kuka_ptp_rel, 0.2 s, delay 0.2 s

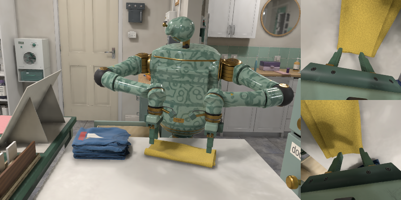R joints 93 22 -96 105 111 -101 25, 440 -51 870, 2 -1 -100, 100 2 2, 52. L joints 85 48 -87 117 112 -106 12, 435 195 872, -1 0 -100, -100 0 1, 52. Torso joints 278. Base. Camera 1472 258 1346, -92 -29 -26, -31 95 3

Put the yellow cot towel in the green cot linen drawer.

R: PTP_REL {A1 -1.49, A2 -0.56, A3 -0.05, A4 -2.10, A5 -1.62, A6 0.82, A7 -1.66}
L: PTP_REL {A1 -1.52, A2 -0.59, A3 0.02, A4 -1.76, A5 -1.89, A6 1.19, A7 -1.60}
